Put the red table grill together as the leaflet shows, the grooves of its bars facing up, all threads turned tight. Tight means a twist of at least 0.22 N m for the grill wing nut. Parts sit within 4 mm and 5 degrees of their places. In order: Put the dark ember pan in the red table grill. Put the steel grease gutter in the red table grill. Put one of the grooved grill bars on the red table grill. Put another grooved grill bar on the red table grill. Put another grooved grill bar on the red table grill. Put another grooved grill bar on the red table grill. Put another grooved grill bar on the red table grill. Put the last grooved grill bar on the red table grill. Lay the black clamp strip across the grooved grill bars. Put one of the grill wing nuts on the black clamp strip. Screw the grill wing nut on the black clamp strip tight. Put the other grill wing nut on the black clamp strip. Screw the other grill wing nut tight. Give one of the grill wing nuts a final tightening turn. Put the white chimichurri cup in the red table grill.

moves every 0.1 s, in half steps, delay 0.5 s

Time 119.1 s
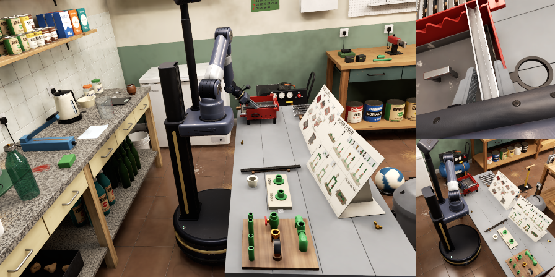C526 R564700757573568493490501401029e517576750

R497482500
R494472499
R496464498
R502458499
R512456499
R542468500
R574482501499502498500
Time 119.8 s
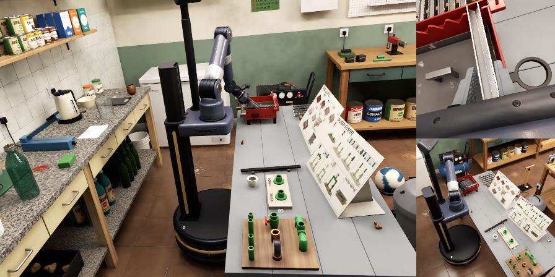C526 R564698757573567493490501401029e516575749

R598496499
R606502498500502497500
R611508497
R612512499
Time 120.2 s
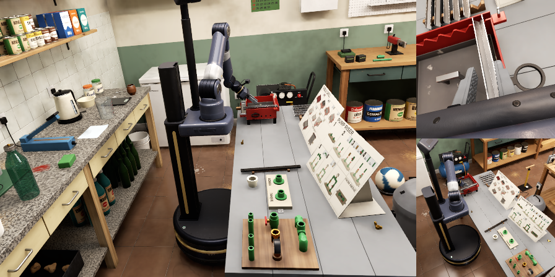C526 R565689757573568493490501401029e513568742

R609516498
R609520498499502498500
R611522497
R608524499500500497500
